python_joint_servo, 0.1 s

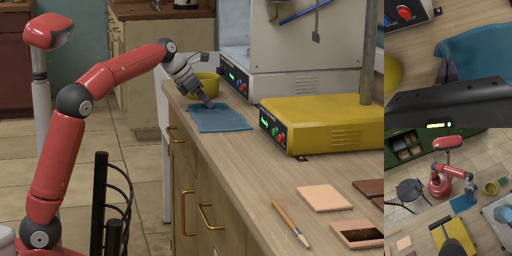R joints -44 14 39 70 -32 69 38, 288 525 902, 44 43 -79, 70 -71 1, 4. Torso joints 186. Camera 1320 -1102 1436, -53 79 -30, 83 56 -1
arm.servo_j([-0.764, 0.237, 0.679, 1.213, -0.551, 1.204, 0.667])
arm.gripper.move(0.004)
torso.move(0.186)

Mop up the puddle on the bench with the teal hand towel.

arm.servo_j([-0.832, 0.277, 0.681, 1.164, -0.600, 1.241, 0.715])
arm.gripper.move(0.002)
